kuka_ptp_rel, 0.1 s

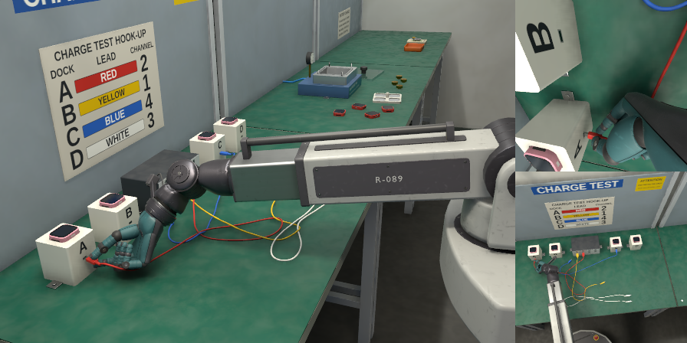R joints 5 83 108 41 -50 125, 793 57 46, 82 57 -7, -9 1 -100, 0, tips 15 43 122, 16 61 122, 7 33 72, -8 29 65, -17 31 57. Torso joints 568. Base. Camera 337 857 590, 15 -90 -40, -99 -15 -3

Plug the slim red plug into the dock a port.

PTP_REL {A1 -0.08, A2 0.01, A3 1.0, A4 -0.05, A5 0.04, A6 0.09}
